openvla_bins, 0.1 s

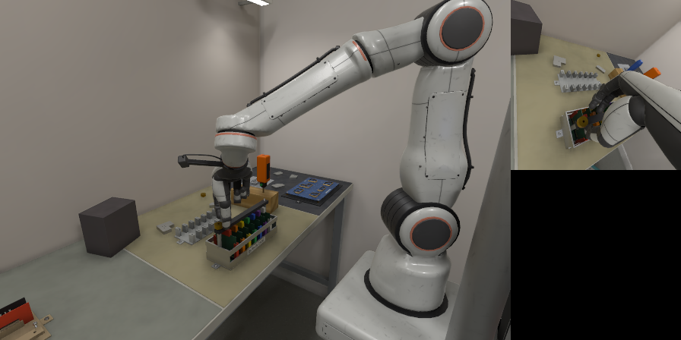R -86 133 764, 0 95 31, -20 -30 93, 39, tips 21 37 176, 34 97 178, 9 98 178, -14 57 94, -30 55 85. Base. Camera 494, -1 -95 -30

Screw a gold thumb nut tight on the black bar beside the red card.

120 128 129 129 125 128 75 128 128 128 128 128 128 128 128 128 128 128 128 128 128 128 128 128 128
